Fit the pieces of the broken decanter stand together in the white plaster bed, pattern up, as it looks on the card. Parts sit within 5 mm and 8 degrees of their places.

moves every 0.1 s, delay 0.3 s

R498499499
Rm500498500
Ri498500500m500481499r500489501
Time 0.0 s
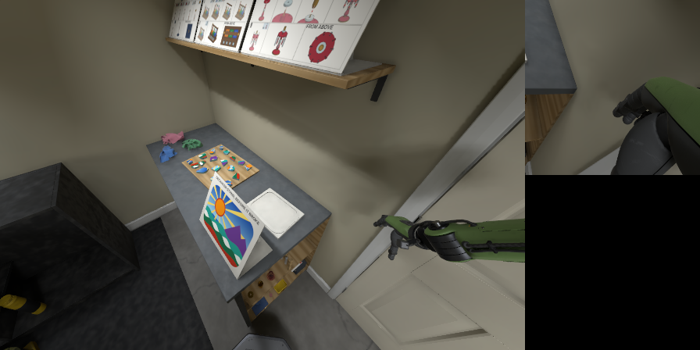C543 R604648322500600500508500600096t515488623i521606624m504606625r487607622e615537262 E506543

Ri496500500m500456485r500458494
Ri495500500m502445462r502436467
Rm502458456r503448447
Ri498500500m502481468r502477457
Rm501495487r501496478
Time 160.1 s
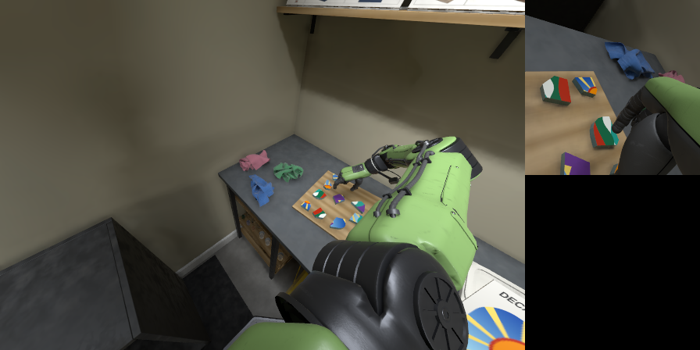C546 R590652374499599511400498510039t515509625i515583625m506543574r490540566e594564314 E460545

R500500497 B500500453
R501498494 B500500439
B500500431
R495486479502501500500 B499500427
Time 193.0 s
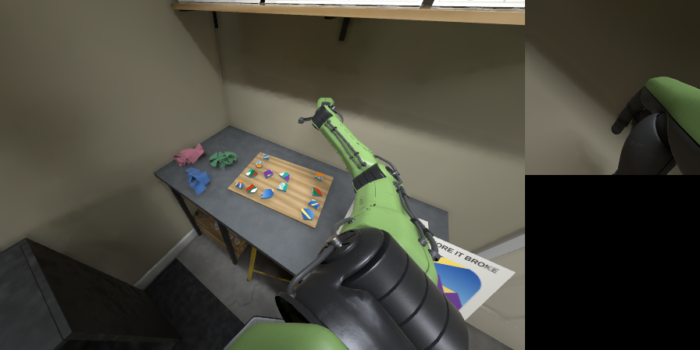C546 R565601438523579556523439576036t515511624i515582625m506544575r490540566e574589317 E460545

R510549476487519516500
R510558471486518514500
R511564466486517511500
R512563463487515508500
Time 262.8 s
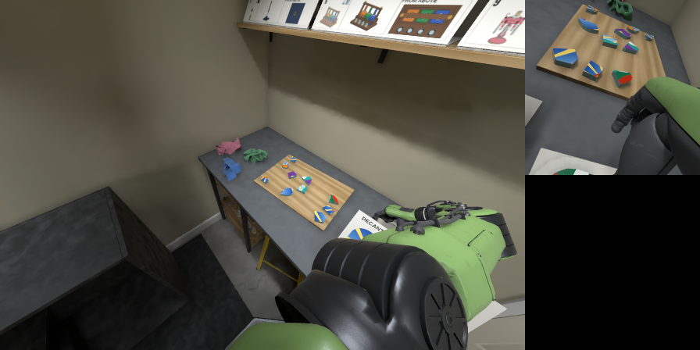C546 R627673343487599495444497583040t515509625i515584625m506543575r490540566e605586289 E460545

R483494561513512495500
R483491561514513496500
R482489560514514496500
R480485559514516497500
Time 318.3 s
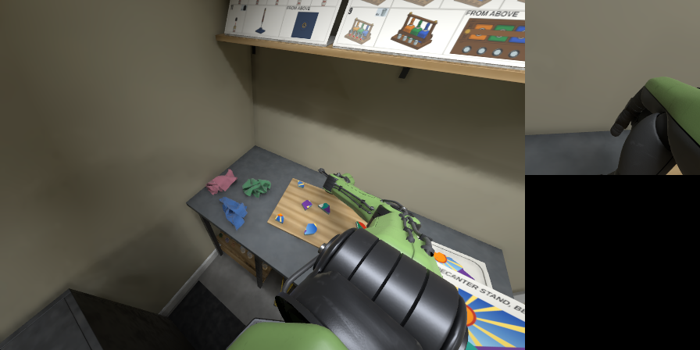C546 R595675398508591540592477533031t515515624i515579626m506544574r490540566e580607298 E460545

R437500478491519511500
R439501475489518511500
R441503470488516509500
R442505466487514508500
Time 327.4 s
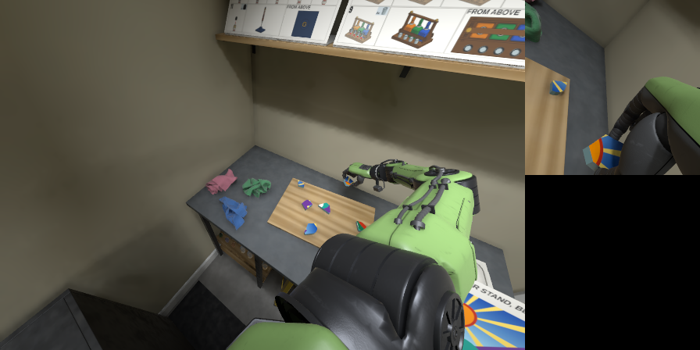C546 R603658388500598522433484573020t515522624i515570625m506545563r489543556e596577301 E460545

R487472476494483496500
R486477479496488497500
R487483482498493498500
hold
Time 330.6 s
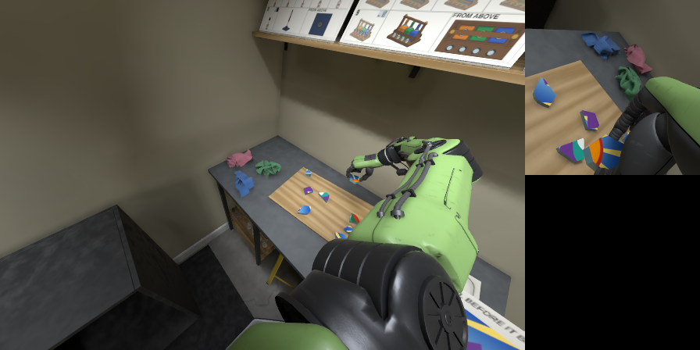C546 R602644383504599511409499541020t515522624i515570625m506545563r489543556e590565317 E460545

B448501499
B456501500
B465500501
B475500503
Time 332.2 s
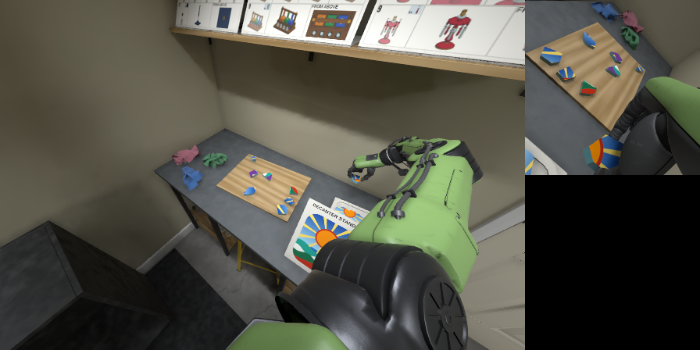C546 R602646381503599510409498540020t515522624i515570625m506545563r489543556e587565310 E460545

R493495486
hold
hold
hold
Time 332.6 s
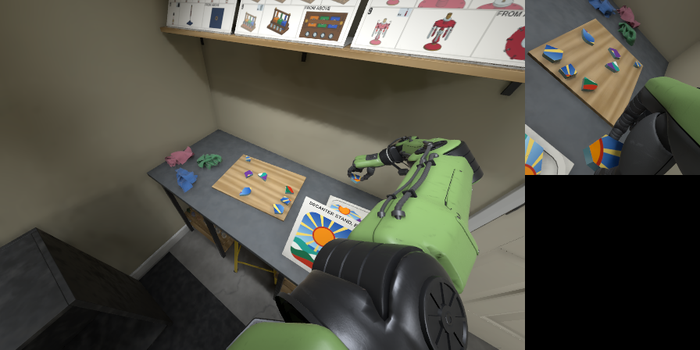C546 R603645381504599511409499540020t515522624i515570625m506545563r489543556e593565309 E460545

hold
hold
hold
hold
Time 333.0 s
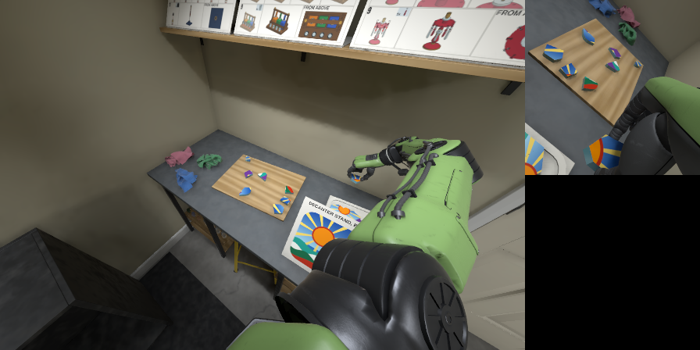C546 R603645381504599511409499540020t515522624i515570625m506545563r489543556e593565309 E460545

R491492484
R490495484e499502501
R491501484e499508501
R492508484e499515501
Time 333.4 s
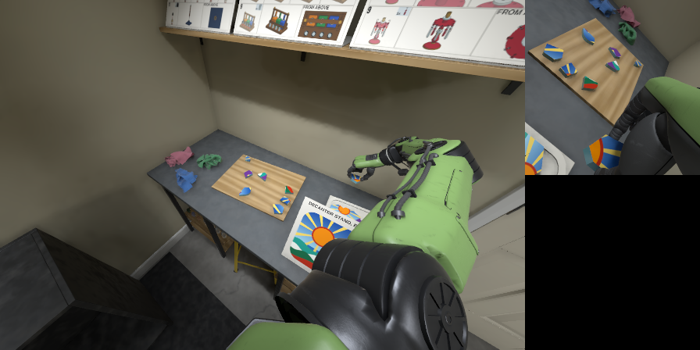C546 R603645381504599510409499540020t515522624i515570625m506545563r489543556e592565309 E460545

R492514485e499519501
R492518485e500522500
R491521485e500524500
R491518485e500523500
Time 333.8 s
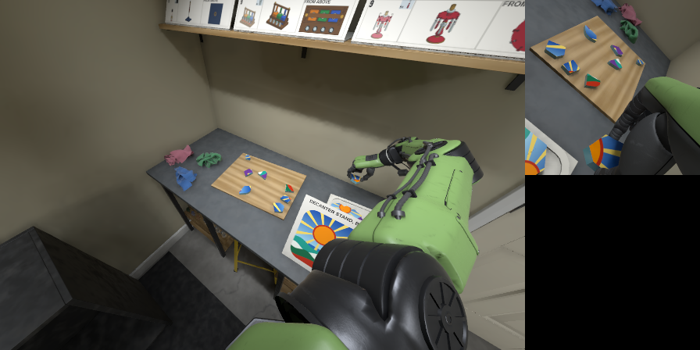C546 R603646381504599511409499541020t515522624i515570625m506545563r489543556e592564309 E460545

R492516485e499522501
R493515486e499522501
R493517486e499523501
R492516486e499522501
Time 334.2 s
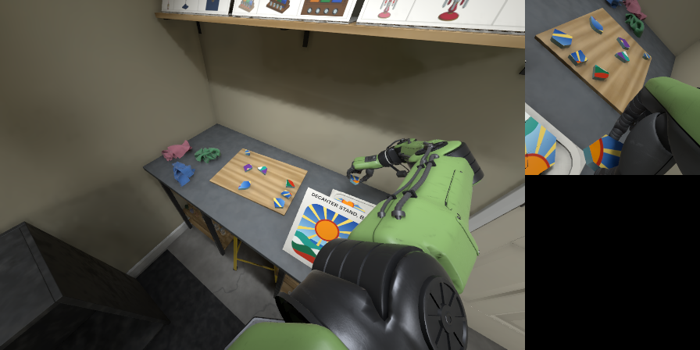C546 R603647381504599511409499541020t515522624i515570625m506545563r489543556e593564309 E460545

R492516486e499523501
R492516486e499522501
R493516486e499523501
R493517486e499523501
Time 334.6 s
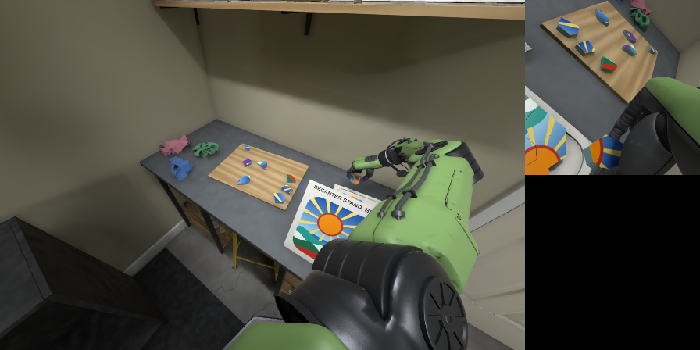C546 R603647381504599511409499541020t515522624i515570625m506545563r489543556e593564309 E460545

R493516486e499522501
R492515486e499522501
R492512487e499521502
R492506487e499516502
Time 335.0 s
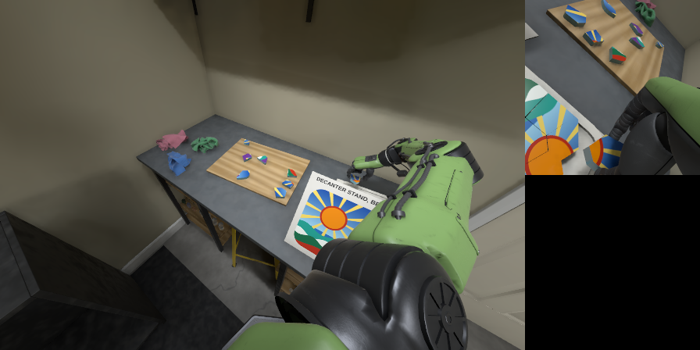C546 R603646381504599511409499541020t515522624i515570625m506545563r489543556e593564309 E460545

R492499486e499508501
Re499501501
R492493485
hold
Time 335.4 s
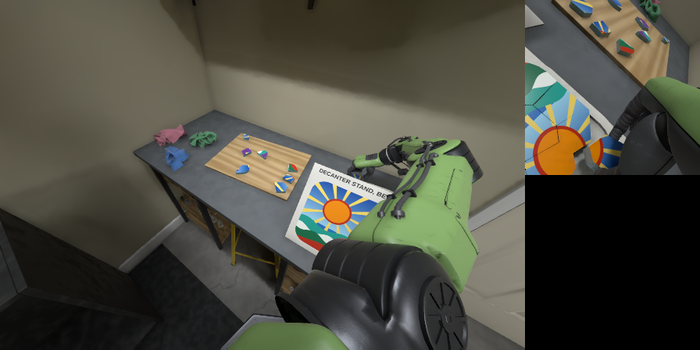C546 R603645382504599511409499541020t515522624i515570625m506545563r489543556e592564309 E460545

hold
R494495485
R495496484500501499500
R495496484
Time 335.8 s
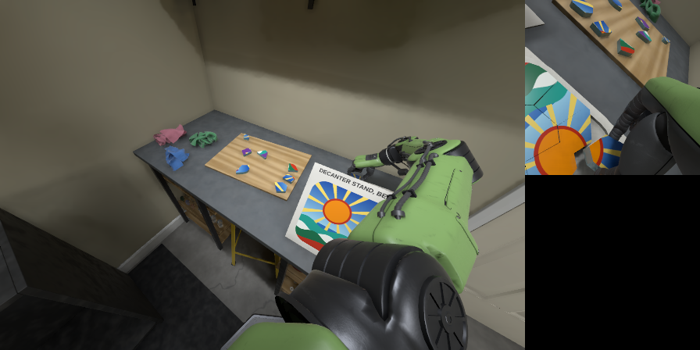C546 R603645382504599511409499540020t515522624i515570625m506545563r489543556e592565310 E460545

R493497485
R492499485501500499500
R492500486502500499500
R492498485501500499500
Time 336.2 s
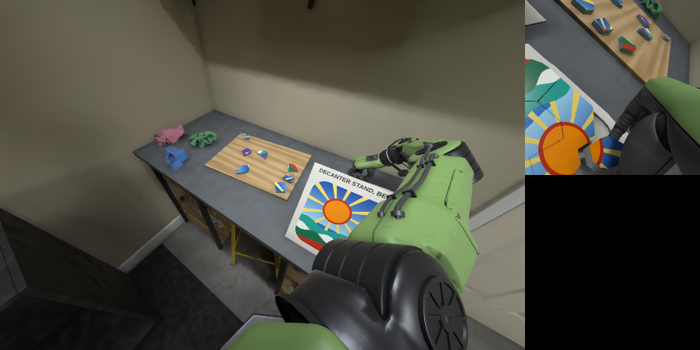C546 R604646381505599510409500541020t515522624i515570625m506545563r489543556e593565309 E460545

R491495484500500500500
R491493484499500500500
R491493484
R492494485
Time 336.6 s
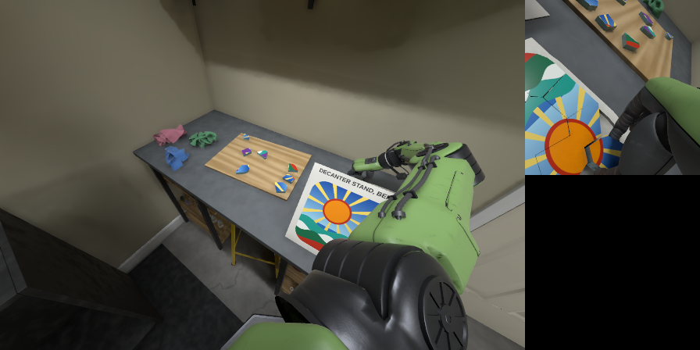C546 R603649380505599511409500541020t515522624i515570625m506545563r489543556e593566308 E460545

R492496486
R493496486
R493495486501500500500
R493494486
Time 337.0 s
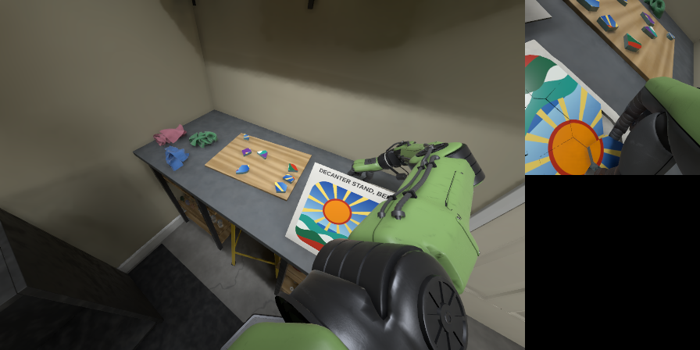C546 R603649380505599510409500541020t514522624i515570625m506545563r489543556e593566308 E460545

hold
hold
hold
Rt501505499i501494499
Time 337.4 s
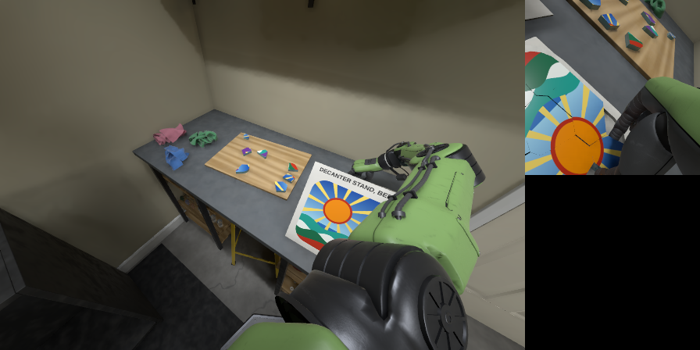C546 R603649380505599511409500541020t514522624i515570625m506545563r489543556e593566308 E460545

Rt500501500i500500501
Rt500498500i500502500
Rt500497500i500503500
Rt500496500i500504499
Rt500496500
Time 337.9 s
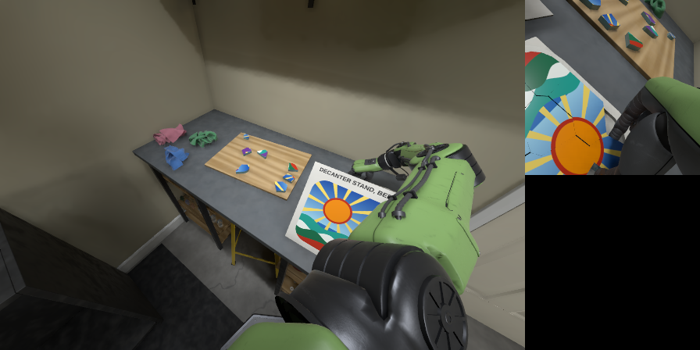C546 R603649380505599511409500541022t514521624i515572626m506545563r489543556e593566308 E460545

Ri500503500m500499505r500498504
Rt501499500m500499506r501497506
R492490487m500500507r501498508
R492487487500500500500t501500500m500500506
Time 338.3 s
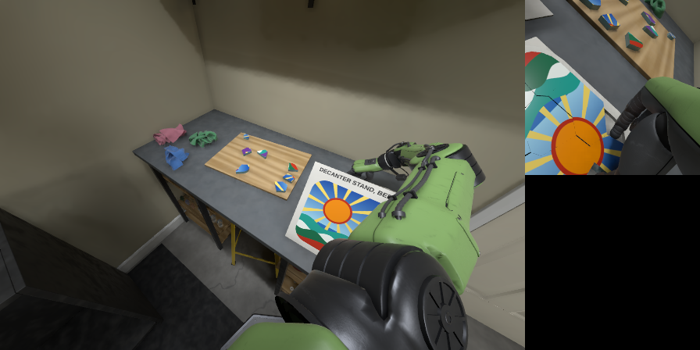C546 R603650380505599511409500541028t514517624i515575625m506545563r489543556e593566308 E460545

R493483487499500501500m500500505r500500504
R493480486498500501500
R493481487497500501500m500500502
R492486487r500500501
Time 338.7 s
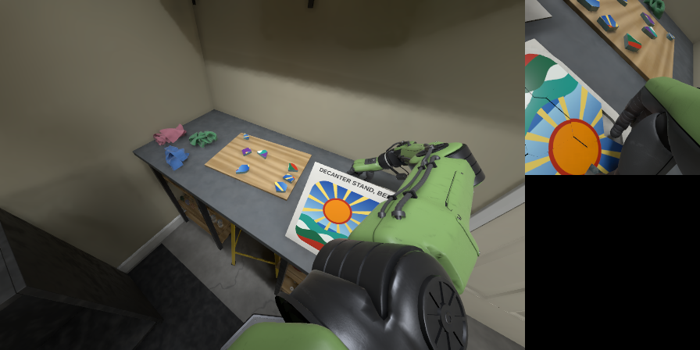C546 R603649380505599511409500541028t515517624i515577625m506544571r490540564e593566308 E460545

hold
hold
R492492486
R492488486e500495500
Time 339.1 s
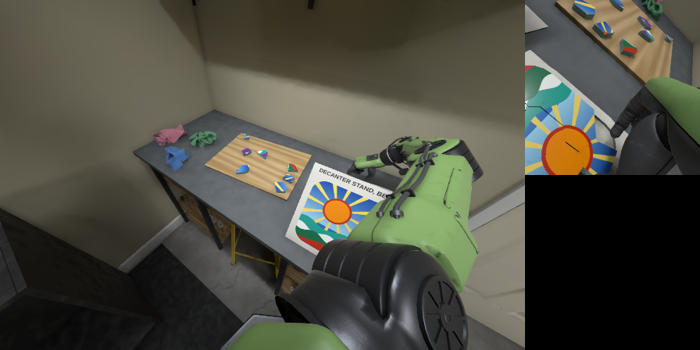C546 R603645380503600507409500541028t515517624i515577625m506544574r490540566e592565310 E460545

R492480486e500487500
R492472486501500500500e500479501
R492468485e500476501
R492470485e500476500
R492477485e500482501
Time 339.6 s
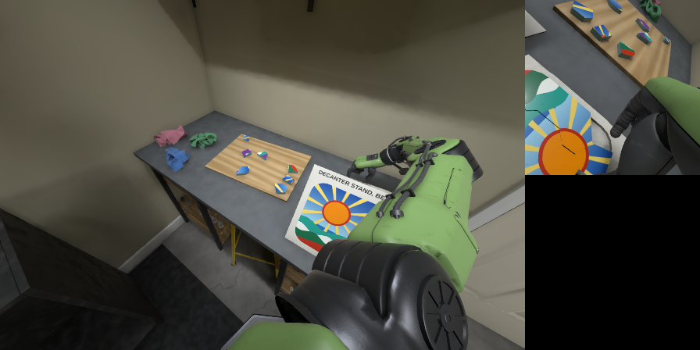C546 R603645380503600507409500541028t515517624i515577625m506544574r490540566e592566309 E460545

R492486486
hold
R492493486
hold
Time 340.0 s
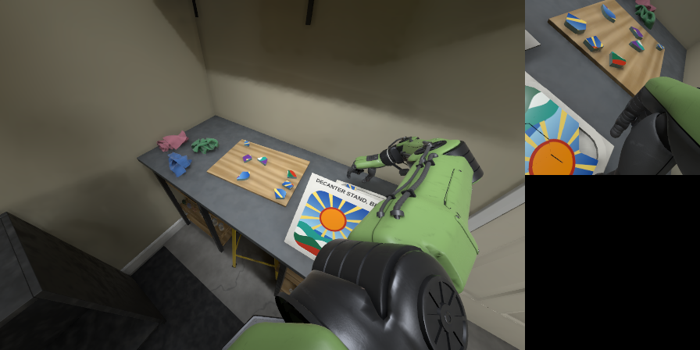C546 R603645380503600508409500541028t515517624i515577625m506544574r490540566e592565309 E460545

hold
B500500502
B500500512
B500500529
R490492487 B500500548
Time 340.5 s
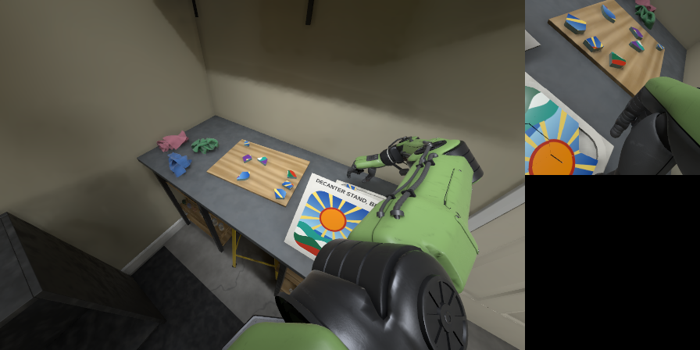C546 R603645380503600508409500541028t515517624i515577625m506544574r490540566e592565309 E460545

B500500560
R489492487 B500500564
B500500560
R492493485 B500500548
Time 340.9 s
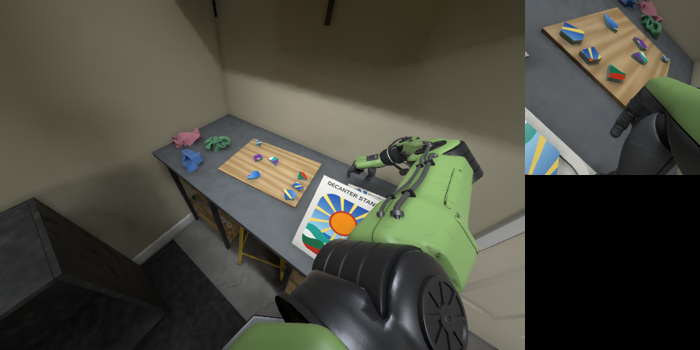C546 R603645380503600508409499541028t515517624i515577625m506544574r490540566e594565308 E460545

B500500530
R494494485 B501500513
B508500502
R497501499 B519500498
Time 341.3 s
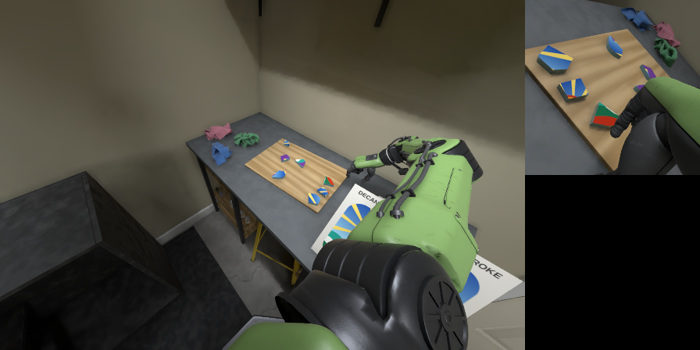C546 R603645381503600508409500541028t515517624i515577625m506544574r490540566e593565310 E460545

B531500498
B541500499
R496498497 B550500499
B558500499
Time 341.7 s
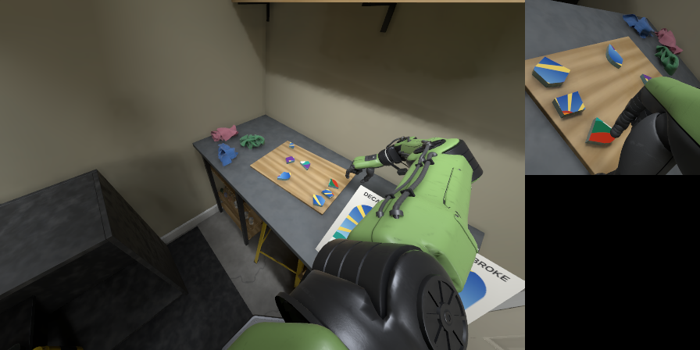C546 R602644382503600508409499541028t515517624i515577625m506544574r490540566e593565314 E460545

B564500500
B568500500
B570500501
B571500501
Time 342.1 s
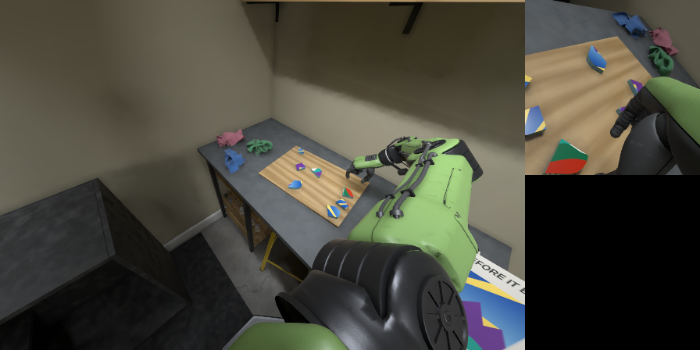C545 R602643382503600508409499541028t515517624i515577625m506544574r490540566e595565313 E460545

B570500501
B566500501
B560500501
B552500500
